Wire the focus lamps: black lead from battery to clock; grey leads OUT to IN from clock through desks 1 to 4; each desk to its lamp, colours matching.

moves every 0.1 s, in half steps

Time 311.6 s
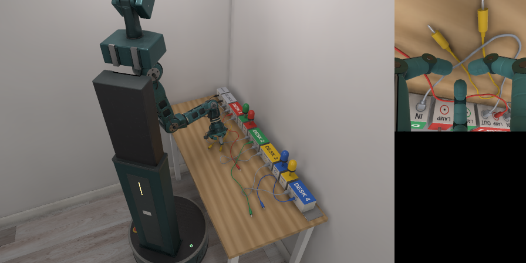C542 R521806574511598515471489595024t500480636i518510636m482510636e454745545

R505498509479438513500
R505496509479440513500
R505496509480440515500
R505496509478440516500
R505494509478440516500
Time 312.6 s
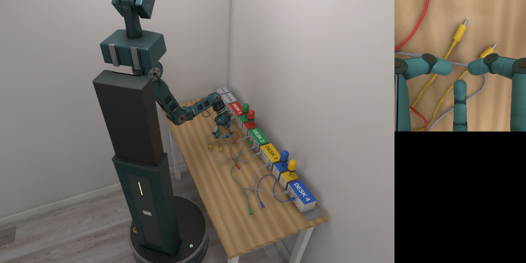C542 R522804578485594469403491521024t500480636i518510636m482510636e464741556

R500496506476446524500
R499496504478450524500
R499498503482456523500
R498500501485468518500
R498500501489478512500
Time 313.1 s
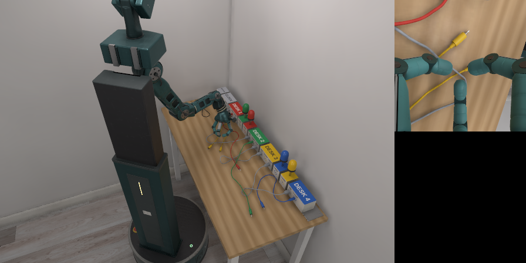C542 R522803578484584448404474488024t500480636i518510636m482510636e467738561

R500500500494488506500
hold
hold
R501508485500500500500
R501518472498500501500
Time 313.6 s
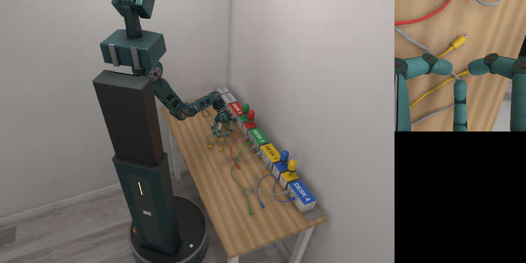C542 R522804576484582445406471484024t500480636i518510636m482510636e467738561

R502530461496498501500
R504540461494498502500
R504544467496498501500
R503542478
R502536487
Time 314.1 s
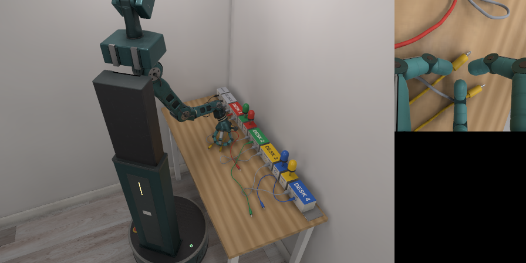C542 R523814568484580442406469483024t500480636i518510636m482510636e468738559

R500526494
R501516497
R500512500
hold
hold
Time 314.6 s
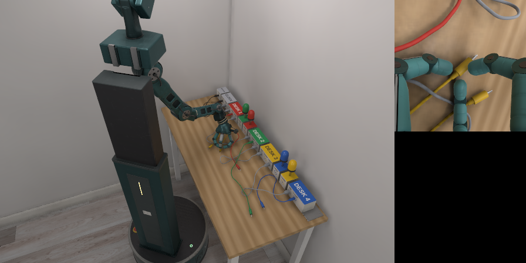C542 R523817567485580442406470483024t500480636i518510636m483510636e470737560

hold
Rt500503501i498499501m502499501
Rt500505500i496498500m504498500
hold
Rt500505500i495497500m504498500
Ri496497500m504498500
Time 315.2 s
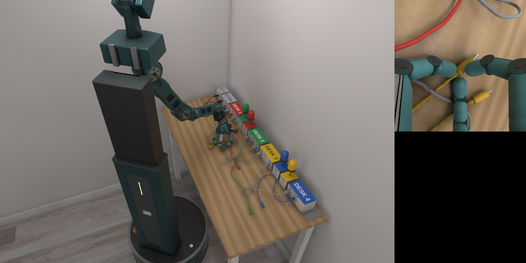C542 R523817568484580442406470483013t500486636i513508637m487508636e469737560

Rt500504500i496497500
Rt500504500i495497500m504498501
Rt500504500i498499500m504498501
Rt500503498i495497497m505497497
Rt500504497i494497496m505497496
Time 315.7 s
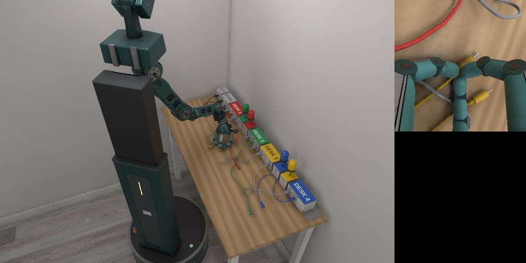C542 R523817568484580442406470483006t500489637i509505636m490506637e470737560

Rt500504497i494496497m505497496
Rt500505497i495497498m506497496
Rt500505496m507496495
R499496498t500506496i496498498
R500490500m508496495
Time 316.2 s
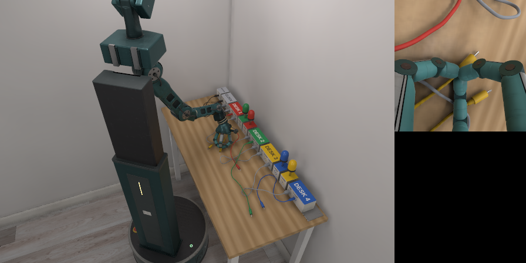C542 R523817567484580442406470483001t500490637i505503634m490505637e469738560

R500482506t500507496i495497497m508495494
R498474513t500507495i494497496m509495493
R496468520t500508494i493496495m510494492
R496464527t500509494
R497466528i492496494m511493491
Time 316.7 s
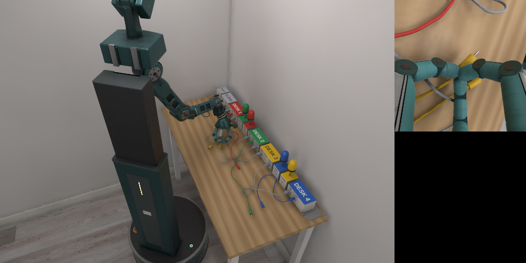C542 R522809572485580442406470483001t500490637i505503634m491505637e468738560

R497470524t500510493m512493490
R498482513i491495493m513493490
Rt500511492i490494492m513492489
Rm514492488
Rt500512491i489494491m515492487
R501500502m515491487
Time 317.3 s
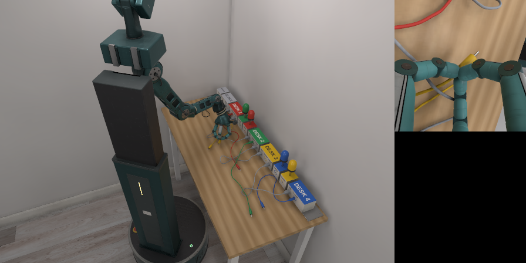C542 R522806574484580442406470483001t500490637i505503634m491505637e468738561

Rt500513490i488493490m516491486
Ri487493489
Rt500514490m517490485
Rt500514489i486492488m518490484
Rt500515488i486492487m518489483
Ri485491486m519489482
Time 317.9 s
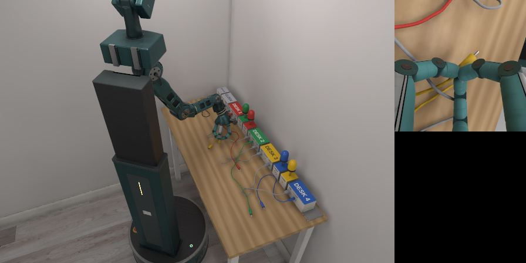C542 R522806575484580442406470483001t500490637i504503634m491505637e468737562

Rt500516487
Ri484491485m520488481
Rt500517486i483490484m521488480
Rm521488479
hold
Ri483490483
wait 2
R501496496501510497500
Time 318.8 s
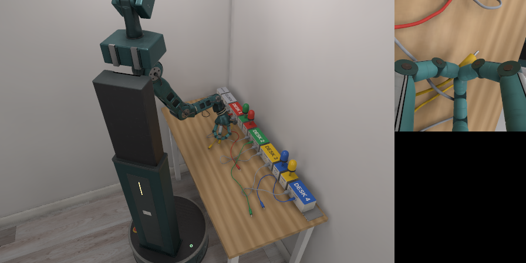C542 R522806575484580442406470483000t500490637i504502634m491505637e468737562

R499494492503520497500
R500492487506532494500
R500492481508544491500
R500492473508554491500
R498490467510560492500
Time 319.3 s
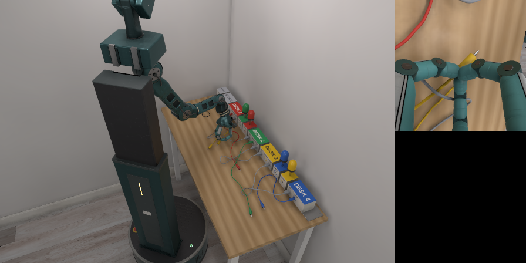C542 R522805572474584452404475508000t500490637i504502634m491505637e470737560

R497492463511566494500
R495494459510568497500
R500494460508566499500
R502496460509566501500
R502496461511566501500
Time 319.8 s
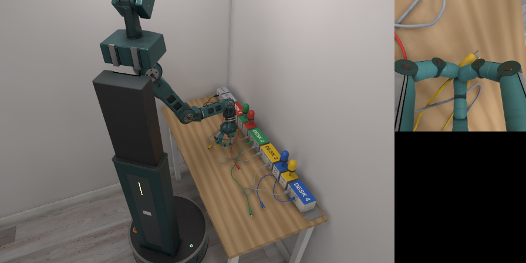C542 R521803562456588484427474563000t500490637i504503634m491505637e475737553

R504496461509566503500
R507496464509566503500
R512498467510566505500
R514498472510558505500
R513496477508550504500
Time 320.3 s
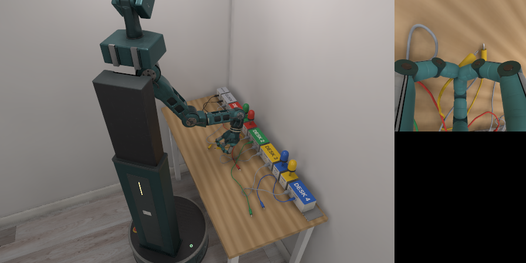C542 R523803554454586520474465590000t500490637i504503634m491505637e481735544

R512498484505538503500
R509498489504528501500
R504498494503514501500
hold
R500500500500500500500
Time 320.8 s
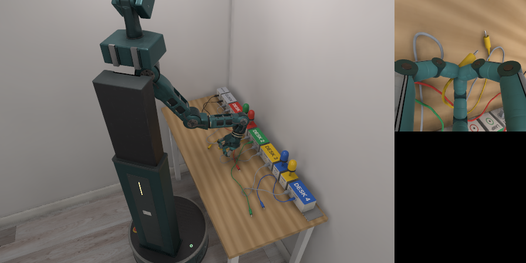C542 R525802551458585533495462592000t500490637i504503634m491505637e484734541

hold
R500500500
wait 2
B501500499
B505500491
B512500475
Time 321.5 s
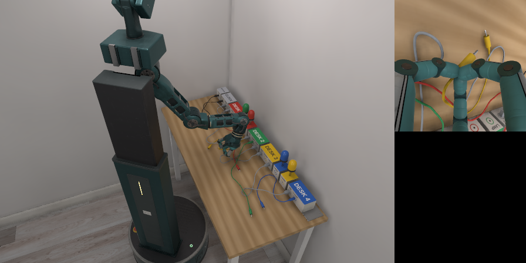C542 R525802551459585533495462592000t500490637i504503634m491505637e484734541

B521499457
R503502501 B528499442
B533498434
B535498431
B533498434
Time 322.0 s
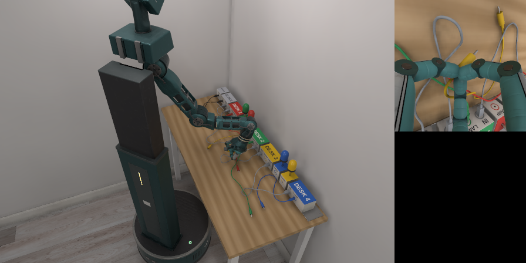C542 R537802545466585541514462591000t500490637i504503634m491505637e494734543

B529498443
B522499456
B514499473
hold
R498498501
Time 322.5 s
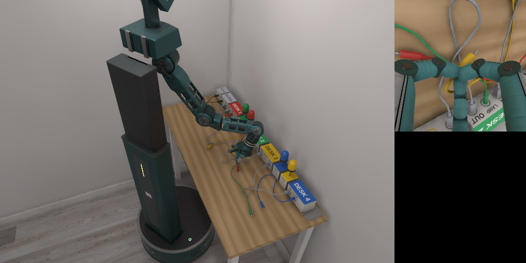C542 R544802540472585545527462589000t500490637i504503634m491505637e501734544

hold
hold
R500500500
hold
hold
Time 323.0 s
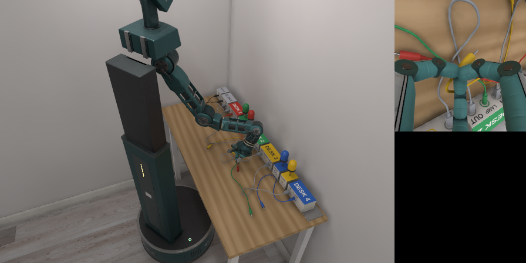C542 R543802540472585545526462589000t500490637i504503634m491505637e500734544

hold
hold
hold
hold
hold
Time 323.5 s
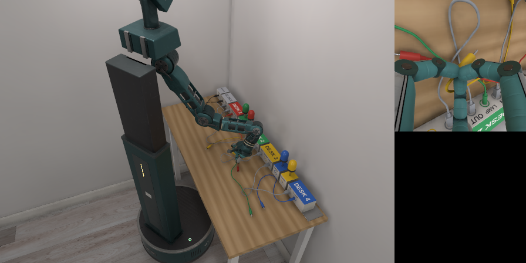C542 R543802540472585545526462589000t500490637i504503635m491505637e500734544

R503498495502510499500
R505498490504524501500
R510496484506538500500
R513496481507548502500
R519494479509556501500
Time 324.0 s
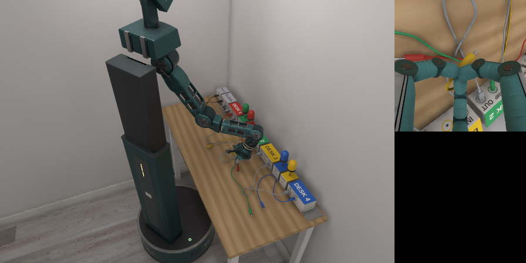C542 R545801538484583554547459578000t500490637i504503635m491505637e501733540

R522494478509564503500
R523496480509566503500
R524498482509566503500
R522500484509566503500
R523502486510566505500
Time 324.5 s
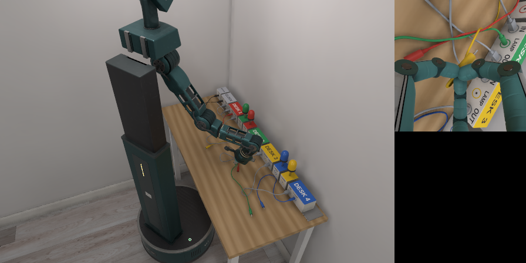C542 R552801533516578560583456535000t500490637i504503635m491505637e500732533

R522506489508566506500
R520512491508564506500
R517516494508564506500
R518520496508564506500
R518522498508564506500
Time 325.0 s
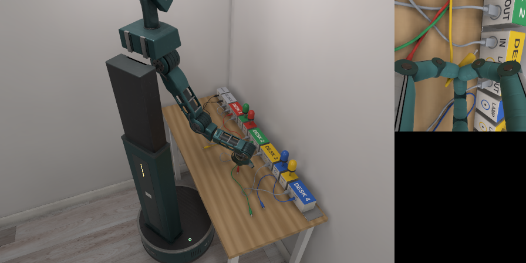C542 R558804531545576548589460480000t500490637i504503635m491505637e494735532

R519524500508562506500
R515522501508558506500
R513518502508550504500
R511512503505540503500
R508510504503528503500
